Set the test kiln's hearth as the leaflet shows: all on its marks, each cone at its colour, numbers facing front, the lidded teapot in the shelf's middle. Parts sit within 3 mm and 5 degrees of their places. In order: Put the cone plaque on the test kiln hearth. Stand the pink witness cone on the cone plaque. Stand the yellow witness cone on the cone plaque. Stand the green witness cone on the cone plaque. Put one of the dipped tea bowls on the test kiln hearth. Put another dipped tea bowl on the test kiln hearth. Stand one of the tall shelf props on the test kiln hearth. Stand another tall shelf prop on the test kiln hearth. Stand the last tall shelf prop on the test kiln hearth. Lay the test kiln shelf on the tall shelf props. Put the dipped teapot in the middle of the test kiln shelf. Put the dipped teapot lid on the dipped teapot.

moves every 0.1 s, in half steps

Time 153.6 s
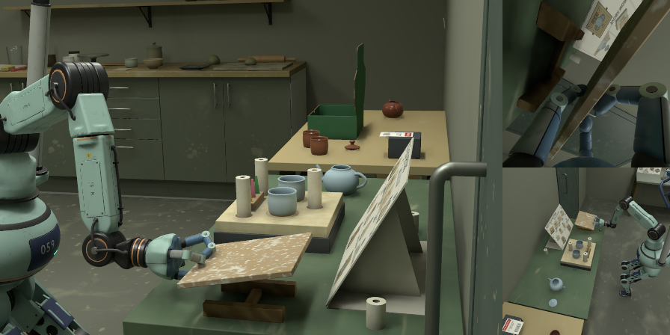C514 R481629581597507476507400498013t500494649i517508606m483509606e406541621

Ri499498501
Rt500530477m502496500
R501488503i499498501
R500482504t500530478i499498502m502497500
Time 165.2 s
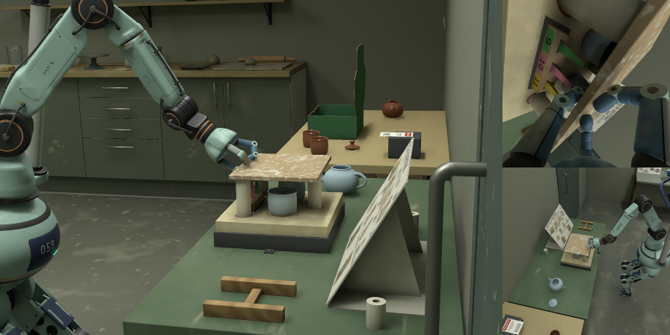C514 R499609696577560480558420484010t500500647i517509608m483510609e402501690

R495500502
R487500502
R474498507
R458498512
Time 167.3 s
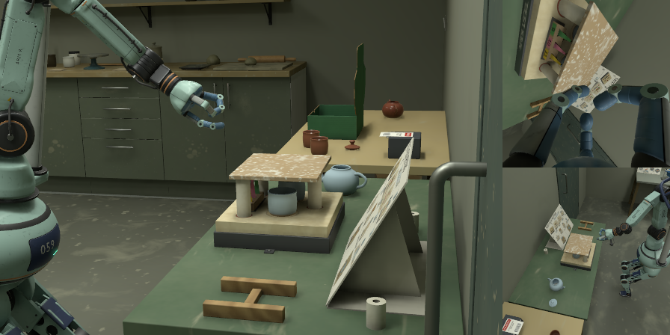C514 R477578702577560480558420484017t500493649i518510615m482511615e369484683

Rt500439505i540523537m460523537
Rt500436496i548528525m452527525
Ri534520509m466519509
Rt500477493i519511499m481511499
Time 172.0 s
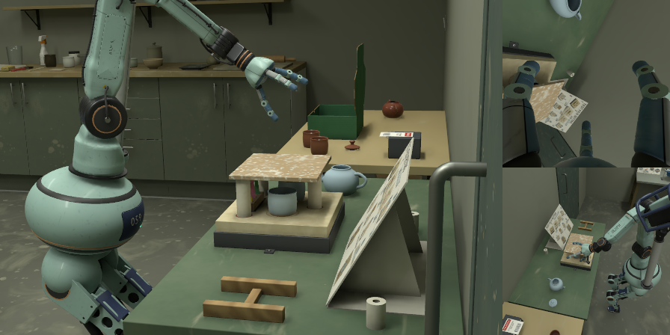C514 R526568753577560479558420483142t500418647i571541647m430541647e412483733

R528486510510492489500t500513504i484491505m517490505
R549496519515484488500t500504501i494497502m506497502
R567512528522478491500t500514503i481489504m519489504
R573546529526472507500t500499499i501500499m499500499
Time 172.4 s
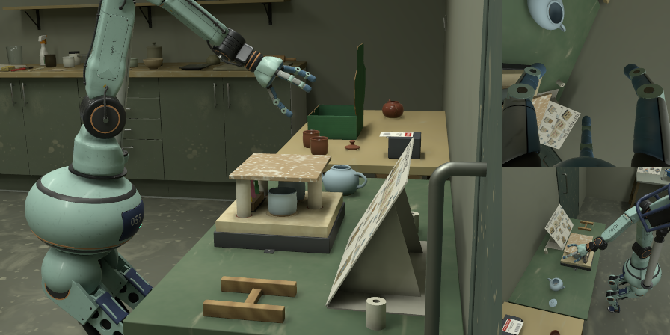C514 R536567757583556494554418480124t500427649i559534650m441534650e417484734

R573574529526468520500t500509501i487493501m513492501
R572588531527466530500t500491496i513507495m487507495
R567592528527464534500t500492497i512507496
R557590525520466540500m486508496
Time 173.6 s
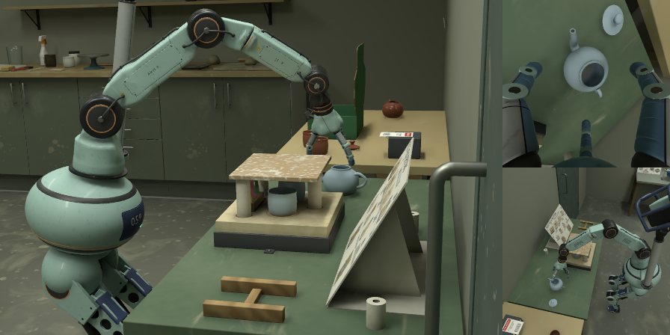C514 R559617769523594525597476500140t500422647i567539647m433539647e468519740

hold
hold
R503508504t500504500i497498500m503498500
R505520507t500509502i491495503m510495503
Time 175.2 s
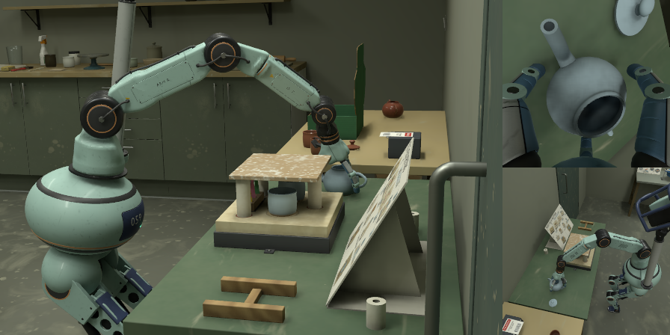C514 R564640776524594524597476500131t500426647i564537647m436537646e477535745

hold
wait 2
Rt500513500i490494500m511494500
hold
Ri490494500m511494500
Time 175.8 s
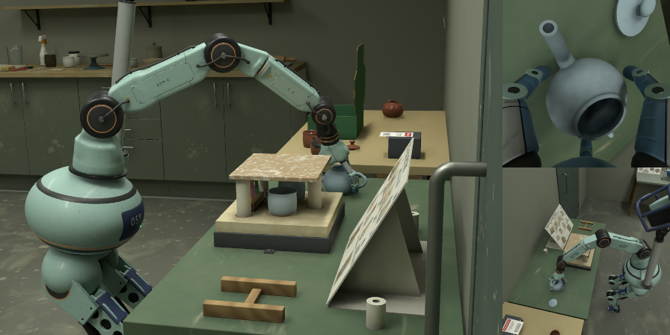C514 R564641776524594525597475500119t500433647i559534647m442534647e477536745

Rt500505500i490494500m509495500
Rt500503500i496498500m505497500
Rt500504500i501500500m501500500
Rt500504500i499500500m501500500
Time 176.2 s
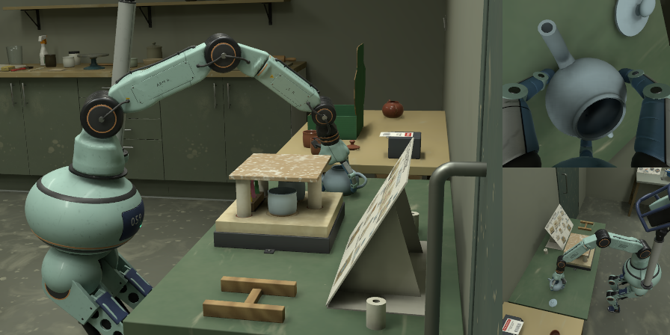C514 R565641776524594525597475500103t500441647i552530647m449529646e477536745

R500500500t500506501i484491500m516491500
Rt500517499i469482495m531482495
Rt500527497i459476490m541476489
R500498500i460478490m539478489
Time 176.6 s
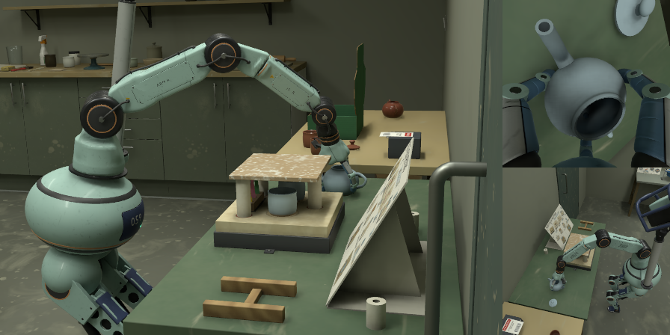C514 R565641776524594525597475500098t500443647i550528646m451528647e477536745

R500492500
R500480500i461479491m538478490
R500466500t500525497i463480492m537480491
R498458499t500523498i465481493m535481492
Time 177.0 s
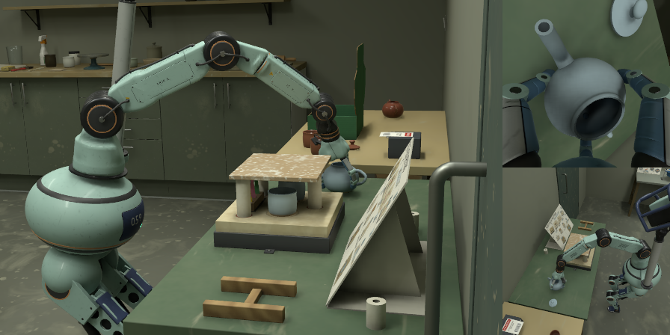C514 R565637776524594524597475500098t500442647i550528647m451527647e476534745

R498452499t500522498i467482494m534481493
R500454500t500521498i468483494m533482493
R500462500t500520499i469483495m532482494
R500476500i469484495m531483494
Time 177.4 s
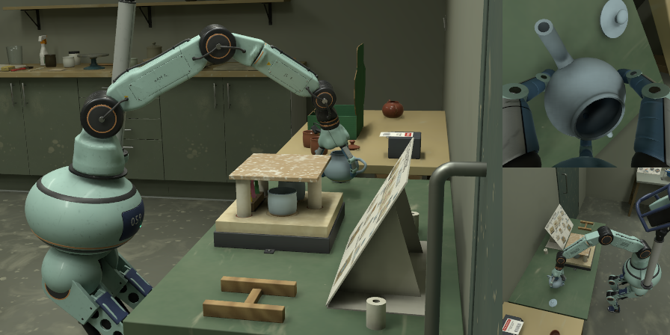C514 R565628776524594524597475500098t500442647i550528647m451527647e474529745

Ri470484495
hold
hold
R497480494500504500500
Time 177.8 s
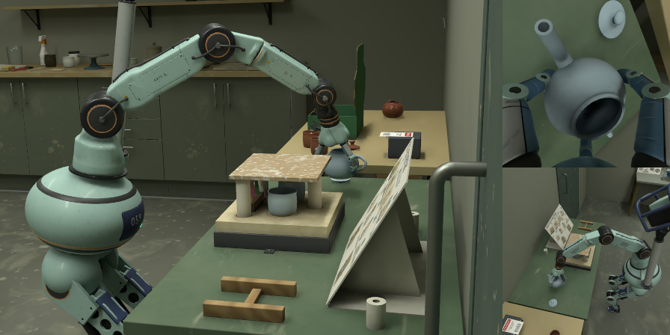C514 R565627776524594524597475500098t500442647i550528647m451527647e474528745

R493458487500508500500
R486434475500514500500
R477420461499520502500
R468416445499526502500
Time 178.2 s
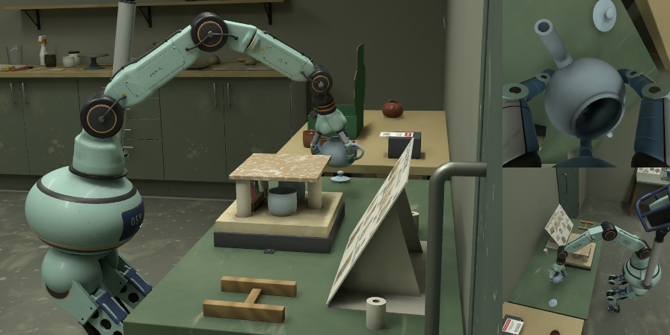C514 R563617772526594522597475492098t500442647i550528647m451527647e468519742

R459418431500530500500t500520499m530483495
R453430421502532501500
R449438412499536502500
R446448409499538502500
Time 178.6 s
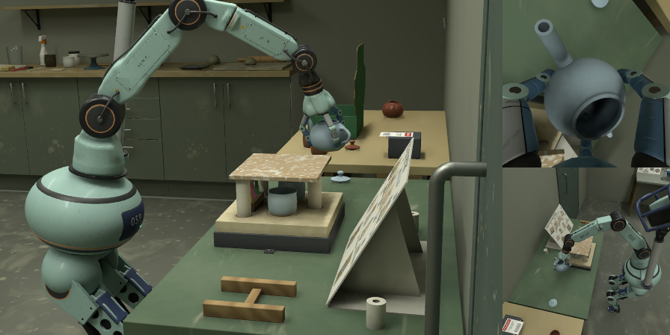C514 R552599754531594515591476467098t500442647i550528647m451527647e454504736

R445452406499540502500
R444458403499540502500
R443464402499540502500
R443472402500540500500
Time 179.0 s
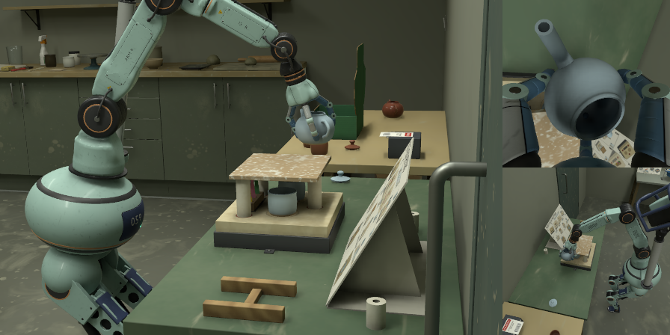C514 R541590733534594506577476441098t500442647i550528647m451527647e440494730

R443476401500540500500
R443482401499538502500
R443488401499536502500
R447496407499530502500
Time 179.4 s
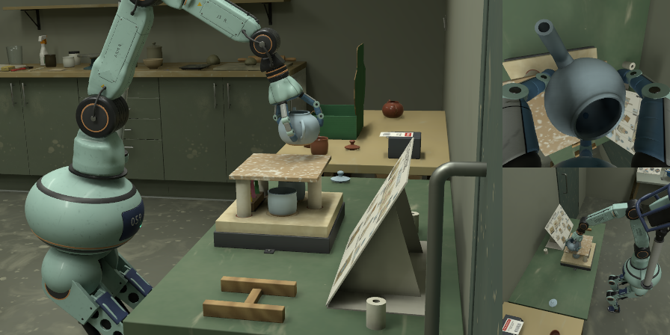C514 R529586711534594496558476422098t500442647i550528647m451527647e430489727

R450502413499526502500
R458510429499520502500
R468516445499516502500
R477520461499512502500
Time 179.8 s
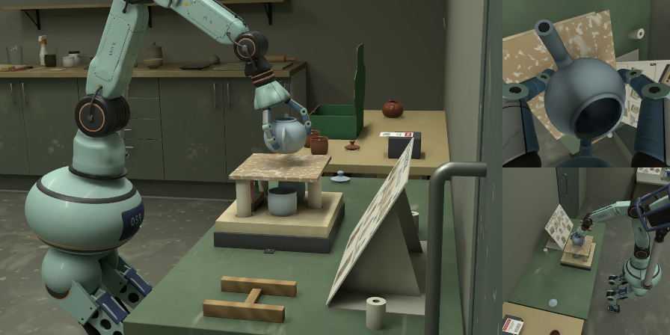C514 R519588695533594491544476414098t500442647i550528647m451527647e426488725

R485520477499508502500
R491516486
R495510493500502500500
R497504496
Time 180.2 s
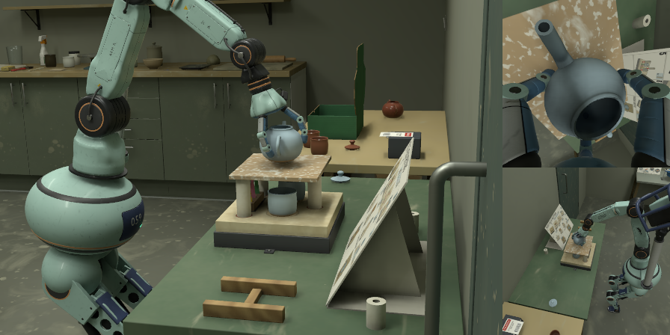C514 R517592691532594490541477412098t500442647i550528647m451527647e427488724

R500500500
hold
hold
hold
R500500500
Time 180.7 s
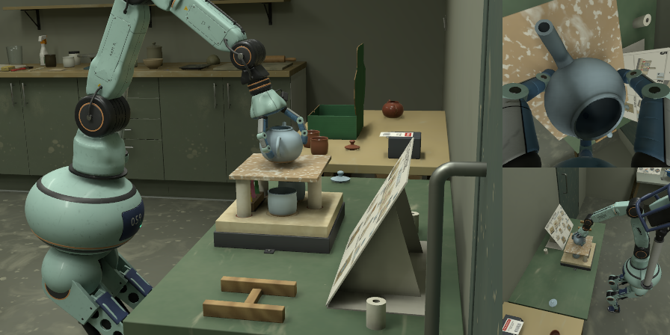C514 R517593691532594490541477412098t500442647i550528647m451527647e427488724

R500504500
R503506499498502499500
R503508499
R500508500
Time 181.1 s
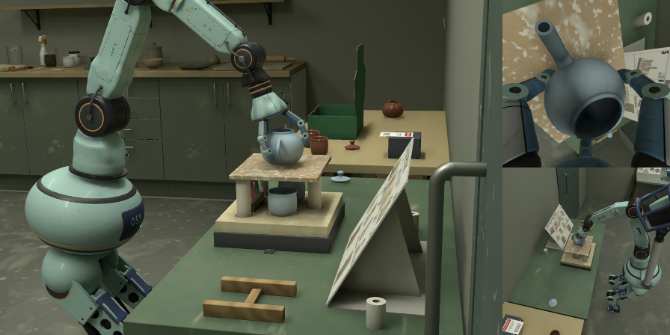C514 R518594691532594489540476412098t500442647i550528647m451527647e428489724

R500508500
R500506500i471483495m530482494
hold
R500500500
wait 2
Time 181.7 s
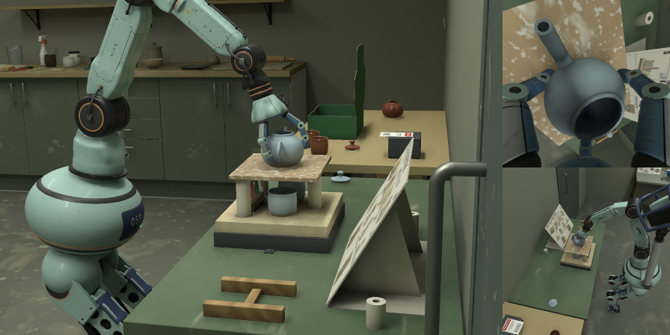C514 R518596691532594489540475412098t500442647i550528647m451527647e429489723

R500496500
R500494500501502498500
R500492500501506498500
R497494501500510500500
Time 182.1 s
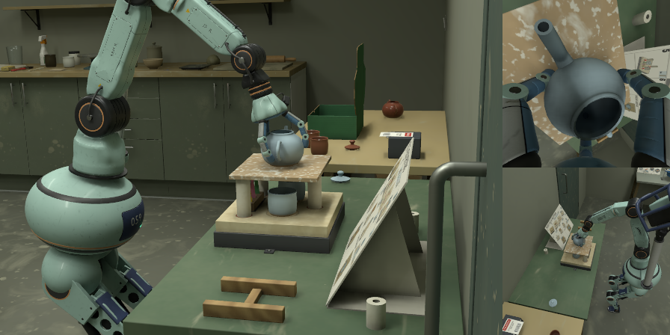C514 R518595691533594488537476410098t500442647i550528647m451527647e429489723

R499498502500512500500
R500500500500510500500
R500504500
R499504502
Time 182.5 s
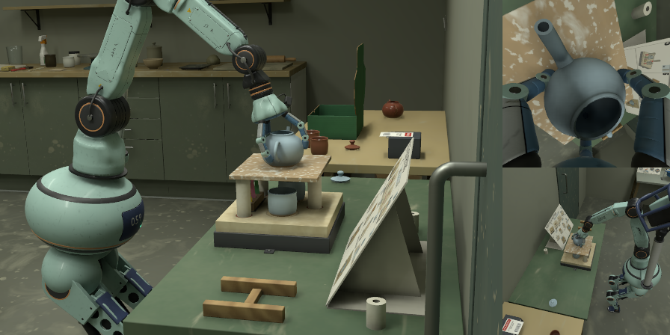C514 R518596691532594486532476409098t500442647i550528647m451527647e429489724

R499502502
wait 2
R500502500t500510500i485492499m515491499
Rt500499500i500500501m500500501
Rt500498500i502501500m498501500
Rt500496500i503502500m497502500
Rt500491500i508505500m491505500
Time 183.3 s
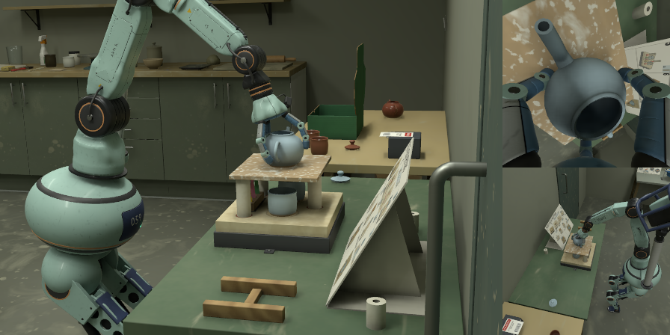C514 R518596691532594486532476409104t500439647i553529647m449529647e429489724

R500502500t500486500i514509500m486509500
Ri510507500m489507500
hold
hold
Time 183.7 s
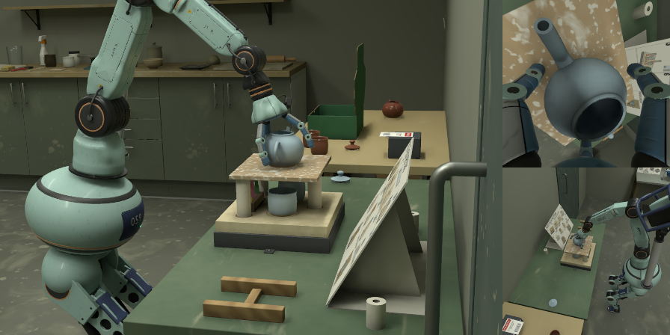C514 R518596691532594486532476409132t500426647i564537647m436536647e429489724

Rt500501500
hold
hold
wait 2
R497490501t500512500i491495500m510495500
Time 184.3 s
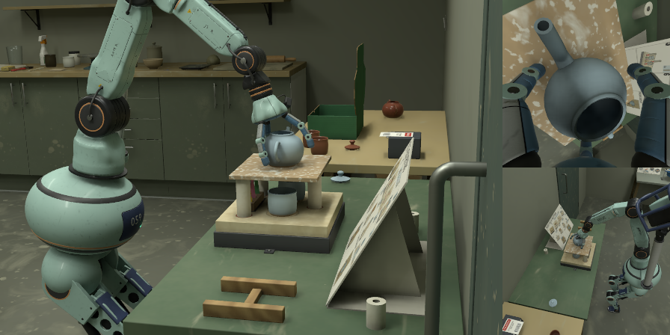C514 R518596691532594486532476409131t500426647i564537647m436536647e429489724

R492476503i490495500
R487458504i491495499m509495499
R483440507t500505500i491495500m509495500
R483426516500498500500i490494500m510494500
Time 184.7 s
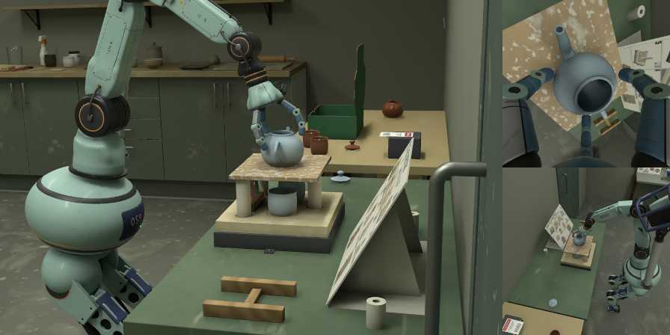C514 R515586692532594486532475409104t500439647i552530647m449529647e423486726

R485422528501496498500t500504500i490494500m510494500
R498434551502490496500t500506500i490494500m510494500
R515454571502484496500t500508500i490494500m510494500
R532476591502478496500t500509500i490494500m510494500
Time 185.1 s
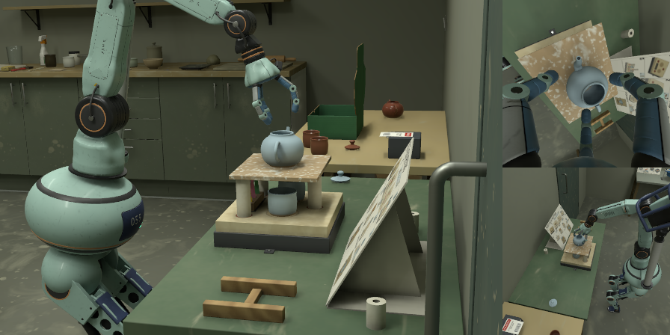C514 R516573705536593490540475412080t500447647i539523647m461522647e414484730

R544494602504474497500t500508500i490494500m511494500
R550506607504472500500t500509500i489494500m511494500
R554514609506474501500t500512500i491495500m505497500
R555522607506474501500t500512500i495497500m505497500
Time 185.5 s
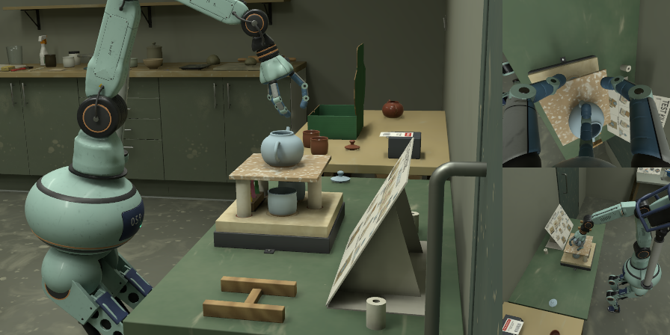C514 R526574729536593499557477421055t500459647i528516647m471517647e420485730

R554526605506476501500t500513500i497498500
R556530606504476502500t500504499i494496498m507496498
R556532606504478502500t500511496i484491494m517491494
R555536603504480500500t500503500i501500500m499500500
